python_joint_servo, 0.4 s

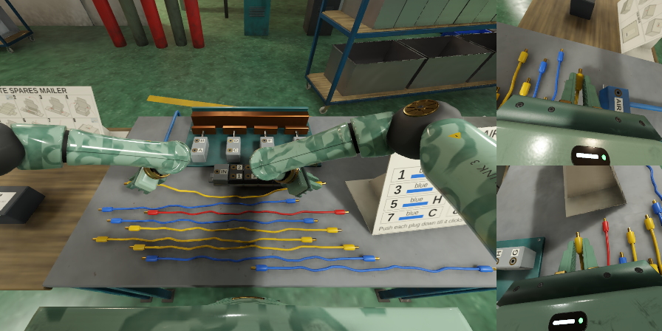R joints 88 11 -121 89 122 -139 39, 442 -204 84, 12 -78 -61, -99 -14 -1, 14. L joints 86 35 -119 96 108 -136 30, 443 353 86, 3 79 -61, 100 -2 2, 14. Torso joints 392. Base. Head 0 52. Camera 123 1 573, 62 0 -78, 0 -100 0
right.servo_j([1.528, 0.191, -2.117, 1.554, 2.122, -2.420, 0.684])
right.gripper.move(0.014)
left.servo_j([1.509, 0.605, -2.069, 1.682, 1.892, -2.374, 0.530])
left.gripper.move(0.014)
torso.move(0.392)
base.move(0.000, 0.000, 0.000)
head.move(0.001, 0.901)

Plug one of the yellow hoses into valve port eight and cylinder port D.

right.servo_j([1.623, 0.362, -1.851, 1.677, 2.207, -2.242, 0.604])
right.gripper.move(0.000)
left.servo_j([1.642, 0.677, -1.864, 1.784, 2.133, -2.234, 0.499])
left.gripper.move(0.000)
head.move(0.000, 0.900)
